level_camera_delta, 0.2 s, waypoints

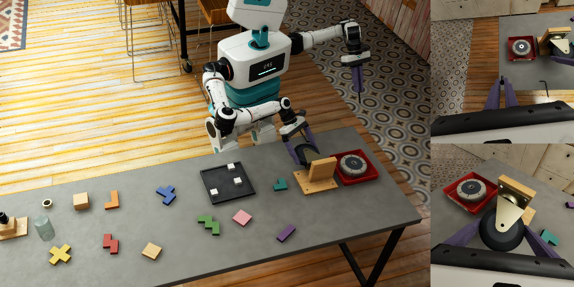R 414 1413 1365, 46 75 -47, -72 0 -69, 119. L 674 1240 1625, 19 87 -46, -93 0 -38, 12. Base. Camera 2342, 0 70 71, 100 0 0

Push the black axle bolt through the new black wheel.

R501500500500501500509 L500500500500500500495 B500500500
